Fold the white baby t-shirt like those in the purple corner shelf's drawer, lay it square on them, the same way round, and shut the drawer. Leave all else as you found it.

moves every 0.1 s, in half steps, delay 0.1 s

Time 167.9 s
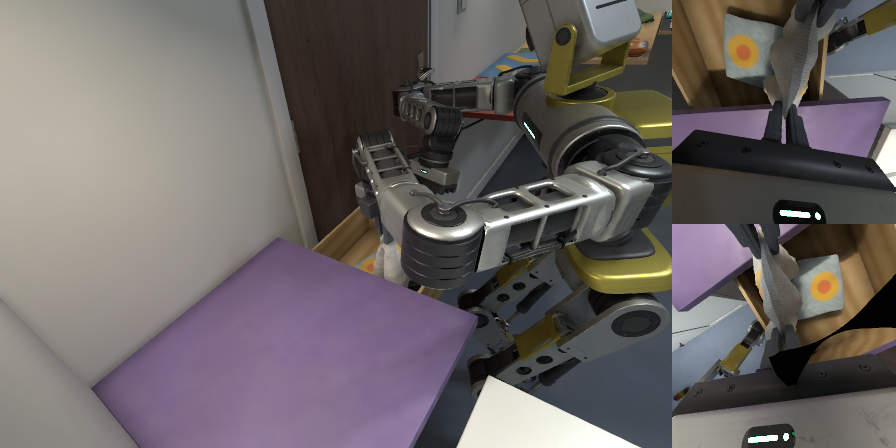C535 R534625419475595483443499582007e542582499 L513625405502600502557501418007e523570332

R505516485 L502518485
R504518486 L504518486
R504520486 L504518486e505502490
R504520489 L502520487
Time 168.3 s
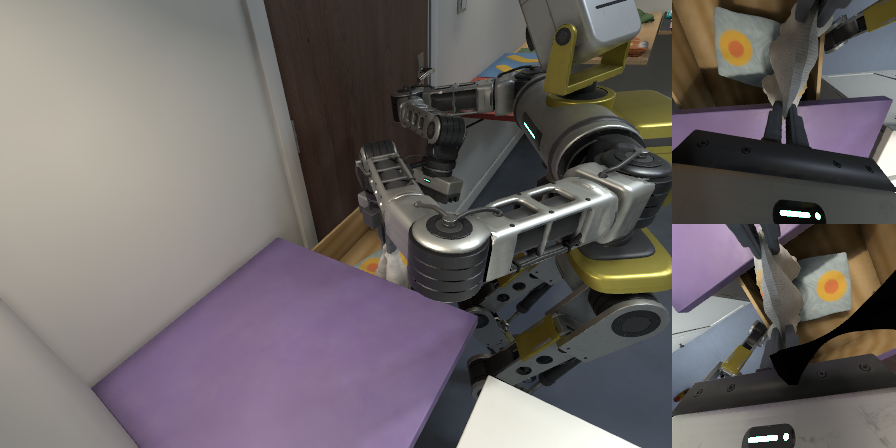C535 R535629416475595483443499582007e541585496 L513629401502600502557501418007e524571329

R501518492 L502518490
R500514494 L502514493
R502510496 L500510497
R500506497 L499506498
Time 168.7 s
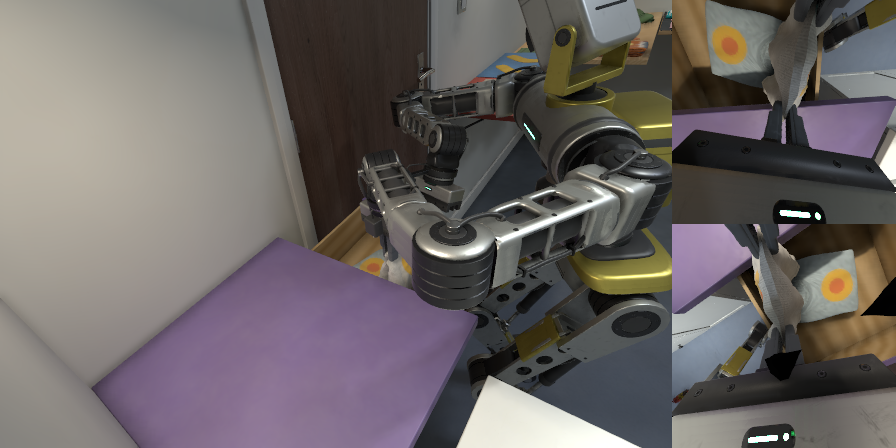C535 R535632415475595483443499582007e541586495 L514632400502600502557501418007e525572328

hold
hold
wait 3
R498504501 L500506500
R500510503 L500512503497498500500
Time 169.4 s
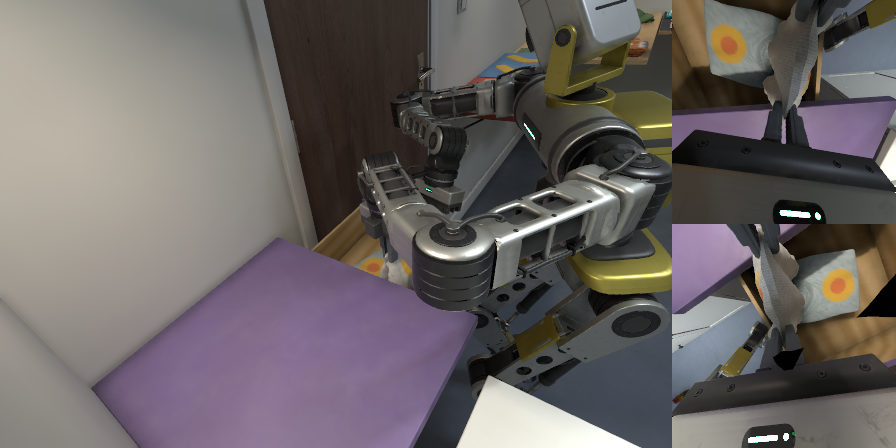C535 R535632414475595483443499582007e541587495 L514633400502600502557501418007e525573328

R498516504 L498518504
R495518507499498498500 L495518507
R491516511 L492516509
R488510516499500498500 L489510515
